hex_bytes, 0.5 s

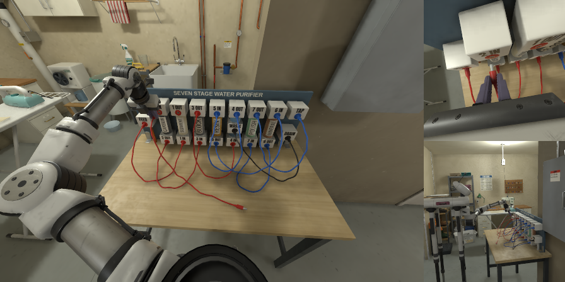R -273 341 583, 2 90 43, 100 0 -5, 13. Base. Camera 596, 0 65 76, 100 0 0

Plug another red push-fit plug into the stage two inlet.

8DA8498877EA7F6808FF6800800800
